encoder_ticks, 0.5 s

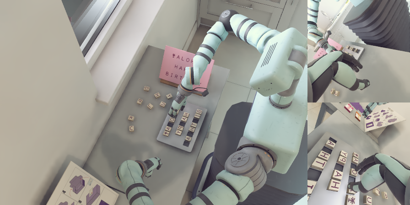R joints 62 50 -81 117 62 -48 35, 377 -46 60, 0 0 -100, 40 92 0, 32, tips 12 17 105, 18 62 106, 3 62 106. L joints 60 81 -75 109 143 -69 -68, 365 262 117, 0 0 -100, 34 94 0, 32, tips 13 -17 104, 18 -61 105, 3 -62 105. Torso joints 287. Base. Camera 134 608 1403, 24 -43 -87, -92 -39 -6
2749,2622,1124,3376,2759,1507,2448,32,12,17,105,18,62,106,3,62,106,2733,2967,1193,3283,3672,1263,1280,32,13,-17,104,18,-61,105,3,-62,105,287,0,0,2048

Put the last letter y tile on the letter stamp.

2722,2713,1167,3298,2766,1550,2484,32,12,17,105,17,62,106,3,62,106,2733,2967,1193,3282,3672,1263,1280,32,13,-17,104,18,-61,105,3,-62,105,287,0,0,2048
